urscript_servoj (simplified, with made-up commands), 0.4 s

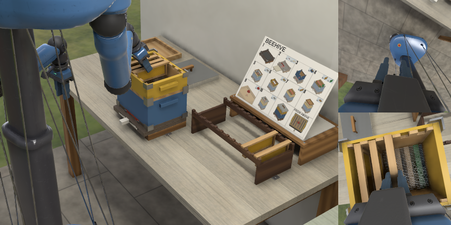R joints -40 23 84 -23 -90 52, 558 72 280, 45 -12 -88, -26 -97 0, 19. L joints 5 -36 139 0 -102 -5, 215 227 238, 1 1 -100, 0 -100 -1, 32. Torso joints 818. Base. Camera -948 -1329 1381, 64 54 -54, 65 -76 1
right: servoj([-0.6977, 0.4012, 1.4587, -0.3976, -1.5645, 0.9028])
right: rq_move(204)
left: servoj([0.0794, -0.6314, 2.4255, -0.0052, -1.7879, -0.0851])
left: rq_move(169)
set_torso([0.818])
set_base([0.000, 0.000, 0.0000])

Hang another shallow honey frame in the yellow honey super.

right: servoj([-0.6958, 0.3968, 1.4336, -0.3951, -1.5345, 0.9138])
right: rq_move(163)
set_base([0.000, 0.000, -0.0001])
